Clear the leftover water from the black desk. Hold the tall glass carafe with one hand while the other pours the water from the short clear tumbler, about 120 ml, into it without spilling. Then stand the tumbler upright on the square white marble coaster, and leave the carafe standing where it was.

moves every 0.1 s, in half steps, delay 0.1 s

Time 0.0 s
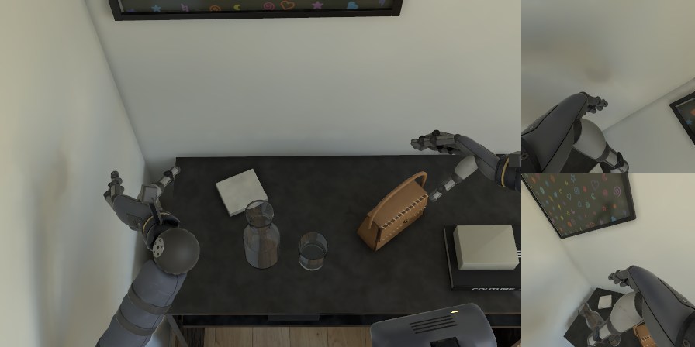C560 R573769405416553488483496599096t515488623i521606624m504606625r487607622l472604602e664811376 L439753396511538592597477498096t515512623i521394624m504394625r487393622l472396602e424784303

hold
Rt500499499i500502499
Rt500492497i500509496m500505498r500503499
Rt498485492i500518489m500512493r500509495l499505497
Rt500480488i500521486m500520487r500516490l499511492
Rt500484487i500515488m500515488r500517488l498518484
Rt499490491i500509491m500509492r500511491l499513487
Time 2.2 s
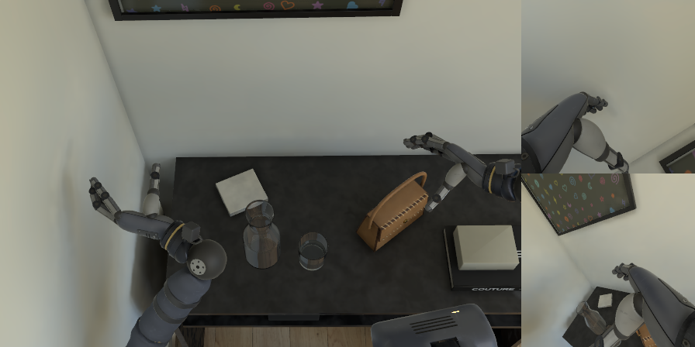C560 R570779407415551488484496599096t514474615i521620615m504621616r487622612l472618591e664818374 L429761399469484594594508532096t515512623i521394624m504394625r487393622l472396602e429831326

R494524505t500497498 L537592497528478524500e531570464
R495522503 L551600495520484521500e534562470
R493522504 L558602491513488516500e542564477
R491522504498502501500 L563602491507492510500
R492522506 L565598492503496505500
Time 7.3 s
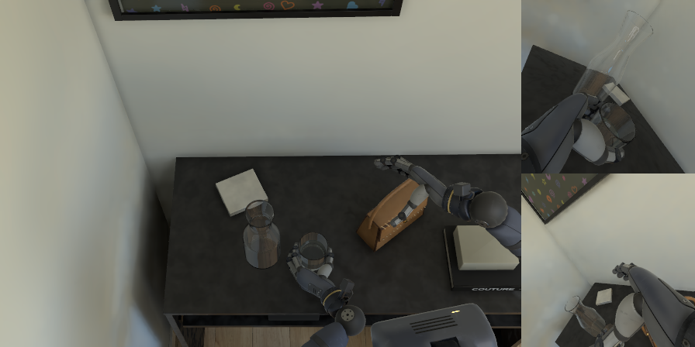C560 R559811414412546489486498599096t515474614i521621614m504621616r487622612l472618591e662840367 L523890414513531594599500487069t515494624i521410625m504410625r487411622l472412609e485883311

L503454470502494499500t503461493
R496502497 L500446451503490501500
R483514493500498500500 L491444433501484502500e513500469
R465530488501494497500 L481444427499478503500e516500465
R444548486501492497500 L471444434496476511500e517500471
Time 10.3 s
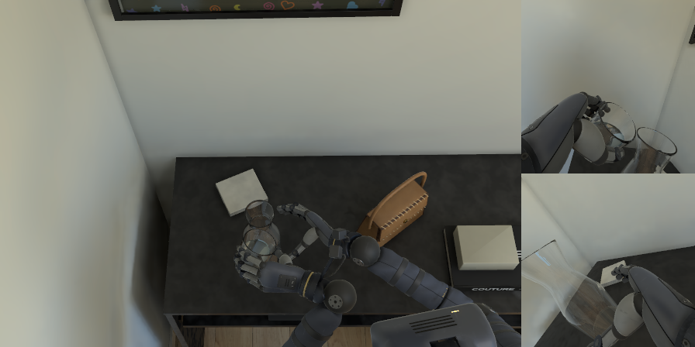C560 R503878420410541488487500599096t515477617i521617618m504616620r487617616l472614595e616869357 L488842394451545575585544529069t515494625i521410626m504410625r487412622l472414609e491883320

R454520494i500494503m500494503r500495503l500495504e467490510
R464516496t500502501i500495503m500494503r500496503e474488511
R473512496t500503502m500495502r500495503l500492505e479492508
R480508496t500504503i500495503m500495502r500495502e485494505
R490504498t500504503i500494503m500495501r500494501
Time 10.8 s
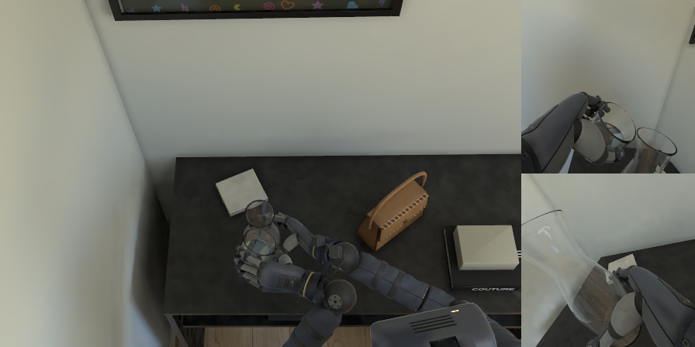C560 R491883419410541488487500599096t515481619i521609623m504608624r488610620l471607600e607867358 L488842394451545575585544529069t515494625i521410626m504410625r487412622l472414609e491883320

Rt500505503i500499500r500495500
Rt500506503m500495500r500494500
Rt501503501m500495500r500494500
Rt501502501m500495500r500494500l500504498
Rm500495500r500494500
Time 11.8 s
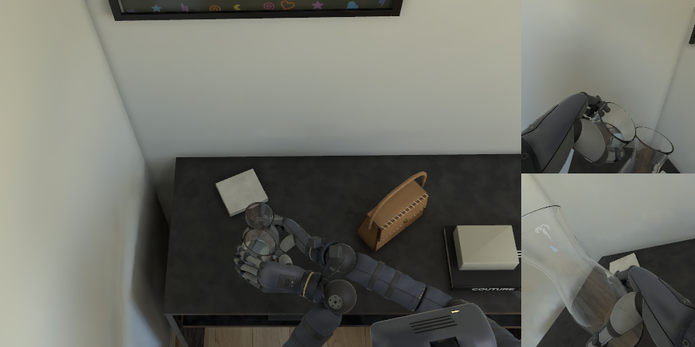C560 R490884418410541489487500599096t515483621i521604625m504596625r488595621l472606601e606867359 L488842394451545575585544529069t515494625i521410626m504410625r487412622l472414609e491883320

Rm500490500r500494500l499500500 L493490504497498504500
Rt501539504m500488500r500492501l500501499 L487484509496498504500
Rt501537503i500480504m500486500r500491501 L479476515491496504500
L474468520487496506500t501461493r501506500
L472466521485498505500
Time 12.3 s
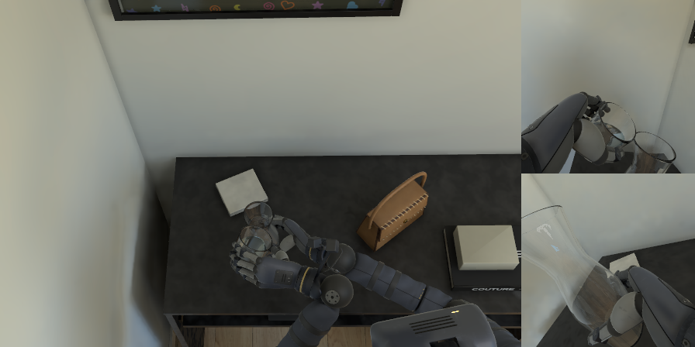C560 R490884418410542489487500599095t515490624i521602625m504597625r487596622l472604602e606867359 L485839396448547572583547529069t515494625i521410626m504410625r487412622l472414609e491882324

L475466521485500505500
L482468527483500506500e494486550
L490470530481500507500
L498476523481498512500
L508482516480500514500
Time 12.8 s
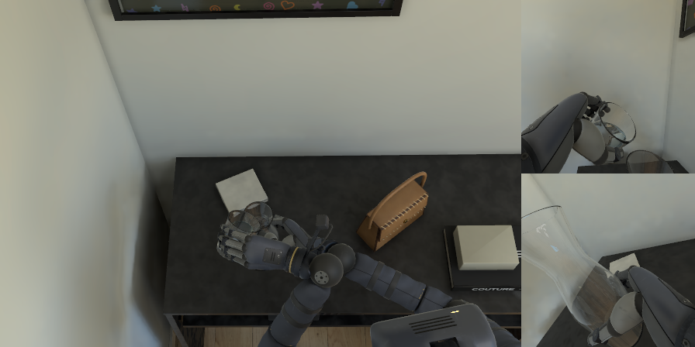C560 R490884418410542489487500599095t515489623i521602625m504596626r488595622l472605601e606867359 L479831403445554563580556522069t515494625i521410626m504410625r487412622l472414609e491879337

L511488513478500518500
L510490511476500519500
L508494507476500519500t503459492i499522499r500505500
Rt500537503m500488499r500493500l500501500 L506498504476500519500
L504500503476500519500e498502496
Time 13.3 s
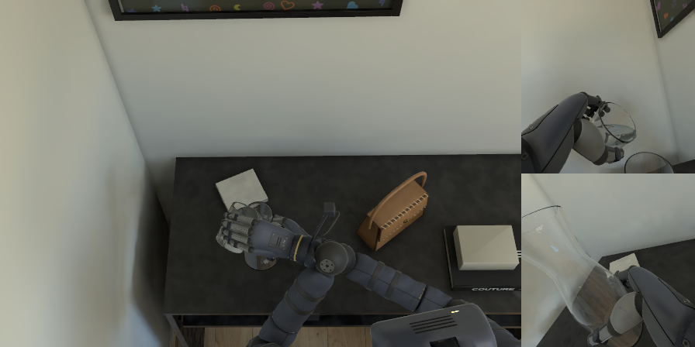C560 R490884418410542489487500599095t515489623i521602625m504596626r488595622l472605601e606867359 L480828406436557551570571509069t515494625i521410626m504410625r487412622l472414609e491877343

L504498503476500519500e512508492
Ri499482504m500489500r500496501l500498501 L504498503476500519500
L504498504478500518500
L503494505478500518500
Rt500538504r501494500l500501500 L504492503479500517500
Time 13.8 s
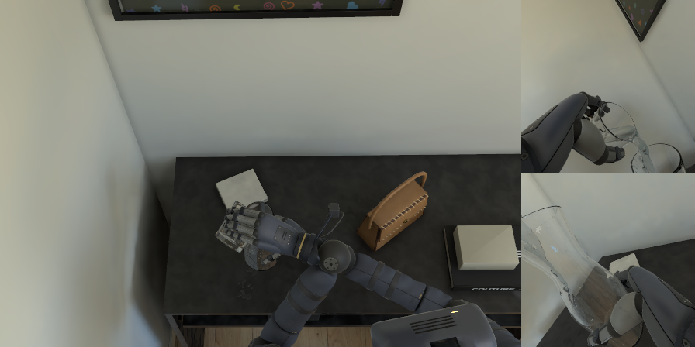C560 R490884418410541489487500599095t515489623i521602625m504596626r488595622l472604602e606867359 L481828406426555538557582492068t516494625i520410625m503411625r487412622l472414609e491877342

L504490504479502517500
L505490506479502517500t501459491i500523498m501513498l500502500
L506492508479500515500
L508492507479500515500
L509492509479500517500
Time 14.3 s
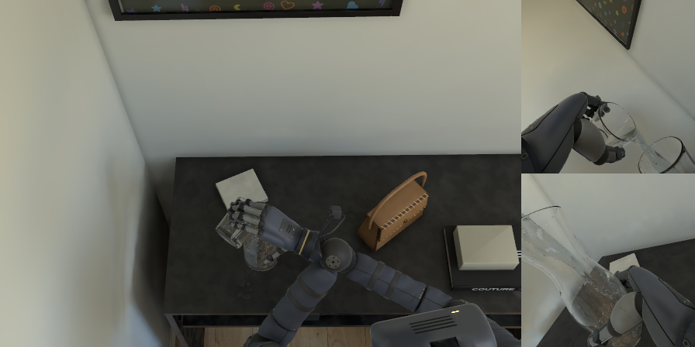C560 R490884418410542489487500599096t515488623i521602625m504596626r488595622l472605602e606867359 L482826408418550528543586474068t517494624i520410625m504411625r487412622l472416609e490876344

L509494509478500518500
L511494513476500519500t501458491i500524498m501514498r501505500l500501500
L512494514474500520500
L512494514472500521500
L512496514476500519500
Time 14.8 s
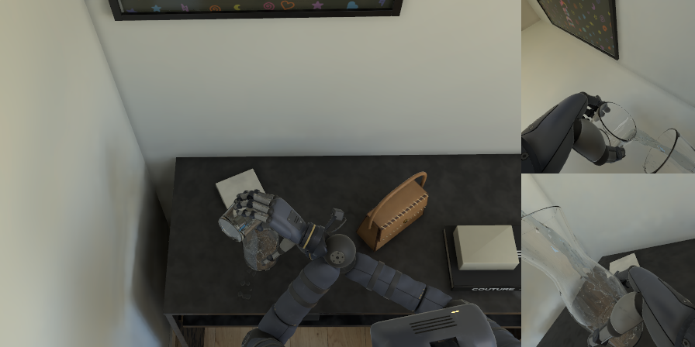C560 R490884418410542489487500599096t515488623i521602625m504596626r488595622l472605602e606867359 L484824410410540518529585456068t518494624i521410625m504411625r487413622l472417609e490875346

L506496508486500512500
hold
L500498500
hold
Rt500537504r500495501l500499501
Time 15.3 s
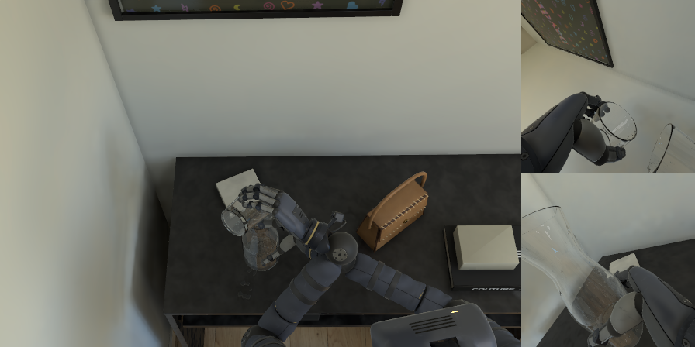C560 R490884418410541489487500599096t515488623i521602625m505596626r488595622l472605602e606867359 L485823412407533514521581446068t518494624i521410625m504411625r487413622l472417609e489874348

hold
hold
Rr500494500l500498501
Rt500518504i500491502m500494500r500497500l500499500 L499500498504500498500
Rt500501500i500501500m500500501r500501500l500501499 L496500493510500493500e495500498
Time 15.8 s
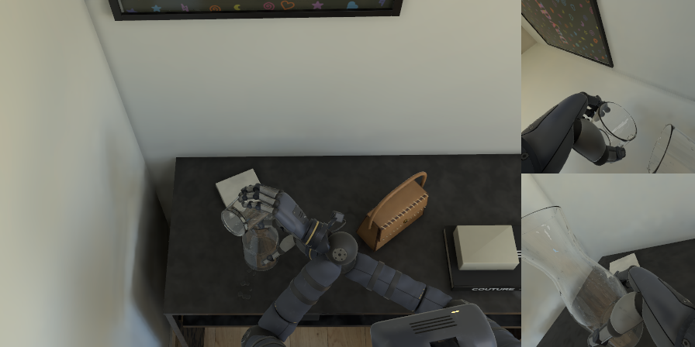C560 R490884418410542489487500599096t515488623i521602626m505596626r488595622l472603603e606867359 L485823412407533514521581446068t518494624i521410625m504411625r487413622l472417609e489874348

Rt500499499i500501500m500502500r500502500l499505497 L491502487519500484500e495502494
Rt500498499i500503499m500503500r500503500l499507496 L487504482527502478500
Rt500497498i500504498m500504499r500504500l500505497 L483504479532506475500
Rt500493496i500509496m500512498r500512499l500507495 L481506480533512472500e503518465
Rt500487493i500514492m500523490r500522491l499515488 L479506484534516470500e509522455
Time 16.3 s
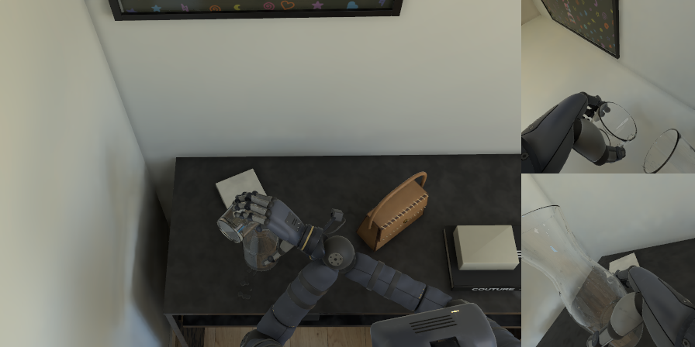C560 R490884419410542489487500599096t515484621i521605624m505599626r488598622l472605602e606867359 L483824409414544524534586462068t518494624i521410625m504411625r487413622l472417609e488875345

Rt500486492i500515491m500518491r500518492 L478508491534518470500e503518456
R507496501t499492495i500511492m500511492 L475506504531520469500
R521490501t500498498m500506496r500508495e527494513 L473502518529522468500
R538484504 L471500532527524469500
R555478504r500504497 L472498543525526470500
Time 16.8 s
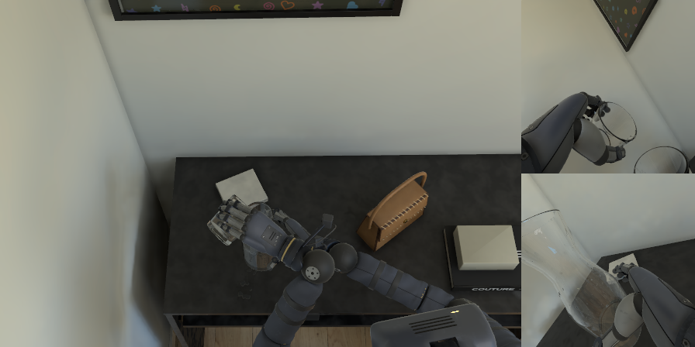C560 R492883419410541489487500599096t515470613i521622614m504621615r488620613l471619590e608866360 L476827410436556553555581480068t518494624i521410625m504411625r487413622l472417609e488879335

R570474496 L471498550524528468500
R581474484t500499499 L473502558521528465500
R581482470500498500500 L475508566517530467500e478492504
R571494458 L476510572515530468500e473490504
R551502454 L477516574514530466500e477490507
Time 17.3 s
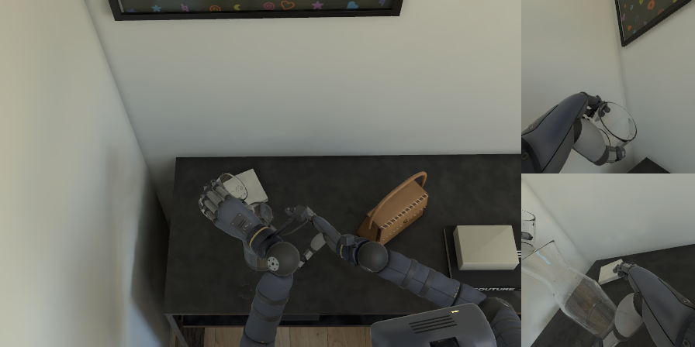C560 R511877416410542489488500599096t515470613i521623613m504624614r488624611l471619590e628867359 L470828426472557577573565478068t518494624i521410625m504411625r487413622l472417609e482878334

R534504461500498500500 L478522576512530465500e478490509
R519504475 L482530576509532464500e475488508
R508502489 L487538576507532465500e472486507
L491548572504532464500
L495556565503532465500
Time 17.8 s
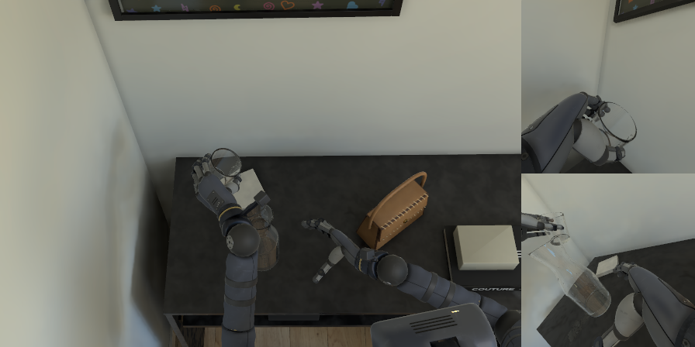C560 R519878407410542488487500599096t515470612i521623613m504624614r488624611l471619590e637869353 L467835447515551585582541461068t517494624i521410625m504411625r487413622l472417609e475875336

L500564558500532464500
L505576551498532465500
L512588541496530466500
L518596531495528467500
L521596521494526474500
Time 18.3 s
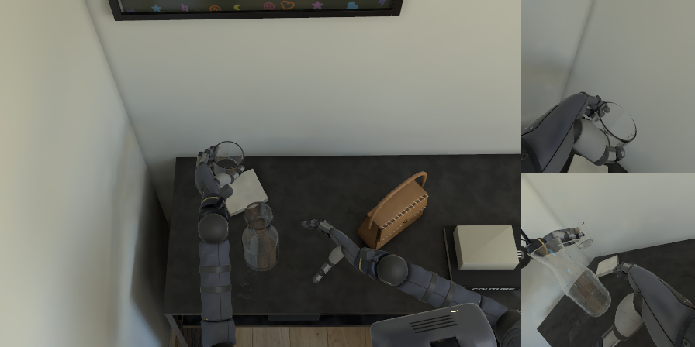C560 R519878407410542488486500599096t515470612i521623613m504624614r488624611l471619590e637869353 L469854462555539574576513437068t517494624i521410625m504411625r487413622l472417609e466870336

L521592512495520485500
L518582504496512493500
L515570499
L510552497
L507538496t503458491
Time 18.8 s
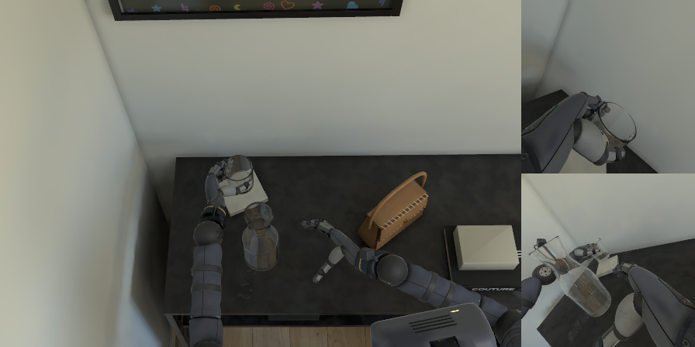C560 R519878408410542488486500599096t515470612i521623613m504624614r488624611l471619590e637869353 L475877465571532563567500426068t517494624i521410625m504411625r487412622l472417609e460866336

L504524498
hold
hold
L499498498
hold
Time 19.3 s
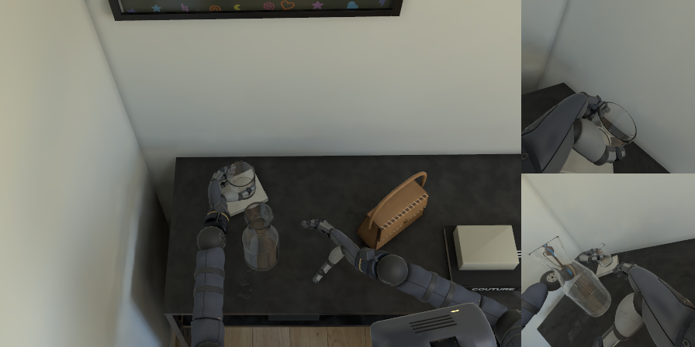C560 R519878408410542488486500599096t515470612i521623613m504624614r488624611l471619590e637869353 L476883464570532563567500426068t517494624i521410625m504411625r487412622l472417609e460867336

hold
L500500500
L498504501
L496506500501502502500
L496506500
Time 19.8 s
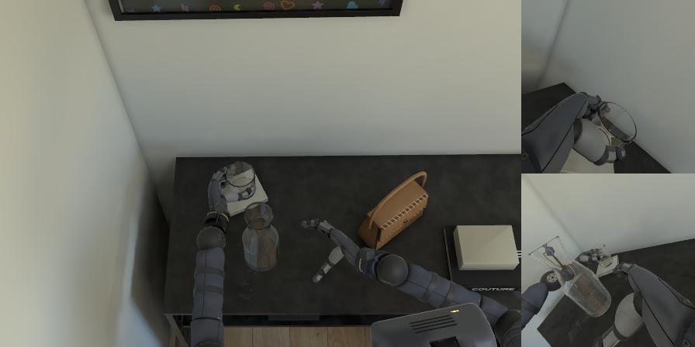C560 R519878408410542488486500599096t515470612i521623613m504624614r488624611l471619590e637869353 L476883464570532563567500426068t517494624i521410625m504411625r487412622l472417609e460866336

L497508499499500503500
L500508500
L500510500
L499512498
L500500500
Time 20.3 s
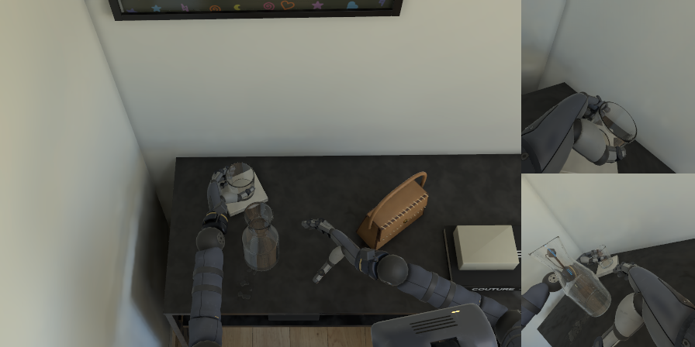C560 R520877407410542488486500599096t515470612i521623613m504624614r488624611l471619590e637869353 L475885465570533563566502425068t518494624i521410625m504411625r488413622l472417609e458865336

hold
L500500500
hold
hold
hold
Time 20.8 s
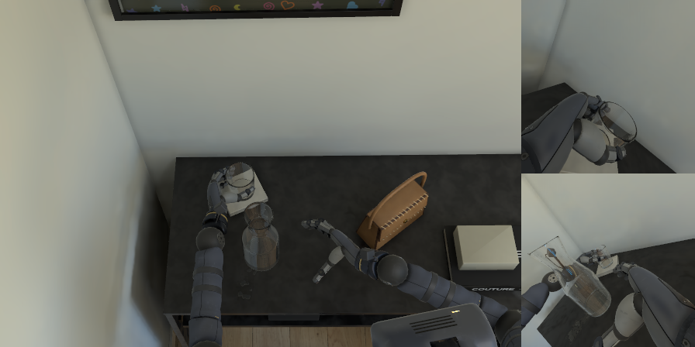C560 R519878407410542488486500599096t515470612i521623613m504624614r488624611l471619590e637869353 L475885465570534563566501425068t518494624i521410625m504411625r488413622l472417609e459866336

Lt501465494i499519499m500511499r500504500
Lt500487500i500507500m500504500r500501500
Lt500501500i500499500m500499500r500499500l500499500
Lt500502500i500498500m500498500r500498500l500498500
Lt500502500i500497500m500497500r500497500
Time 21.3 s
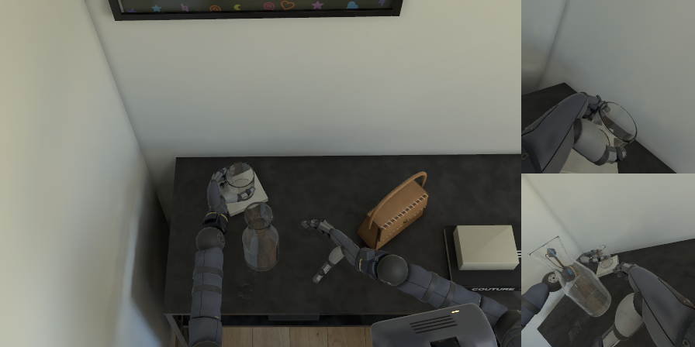C560 R519878407410542488486500599096t515470612i521623613m504624614r488624611l471619590e637869353 L475885465570534563566501425071t518496624i521409625m504410625r488412622l472417609e459866336

Lt501503500i500496500m500496500r500496500l500495500
Lt499512499i500490500m500490500r500489500l500490498
L500500500t498510499i500492500l501490497
Lt497506500i500497500m500496500l500491496
Lt498500500
